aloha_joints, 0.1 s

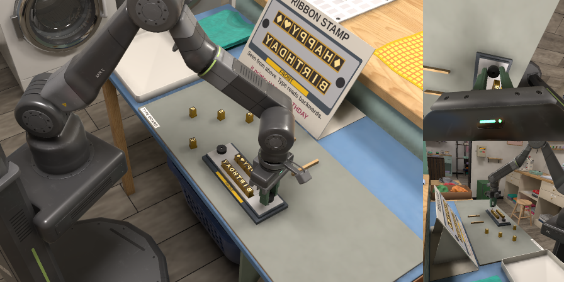R joints 64 50 78 0 52 -147, 242 -526 72, -1 0 -100, -99 11 1, 27. Torso joints 445. Base. Camera -471 -849 1072, 57 39 -72, 56 -83 -1
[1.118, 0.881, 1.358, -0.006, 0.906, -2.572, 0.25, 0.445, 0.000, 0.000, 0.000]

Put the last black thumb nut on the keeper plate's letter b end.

[1.119, 0.883, 1.361, -0.005, 0.898, -2.574, 0.00, 0.445, 0.000, 0.000, 0.000]
